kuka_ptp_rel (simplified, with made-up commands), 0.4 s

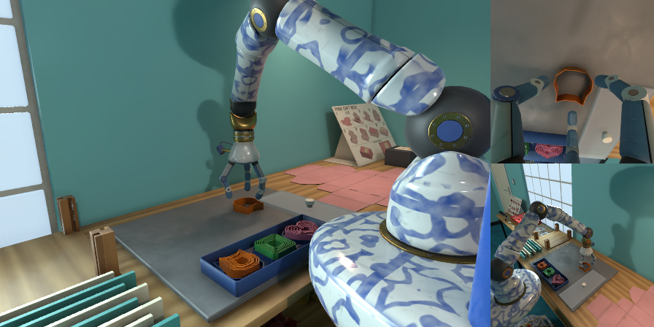R joints -22 50 -37 90 36 52 78, 579 -26 65, 0 0 -100, -27 -96 0, 78, tips 0 -47 146, 41 24 147, -40 24 147. Torso joints 515. Base. Camera -122 499 354, 78 -59 -23, -61 -79 -3

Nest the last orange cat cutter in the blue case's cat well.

PTP_REL {A1 1.11, A2 2.56, A3 1.50, A4 -0.53, A5 1.29, A6 -2.14, A7 -0.74}
GRIP(81.7)
SET_thumb({thumb_x 0.0, thumb_y -1.6, thumb_z 0.0})
SET_index({index_x 0.8, index_y 0.8, index_z -1.0})
SET_middle({middle_x -1.6, middle_y 1.3, middle_z -0.2})
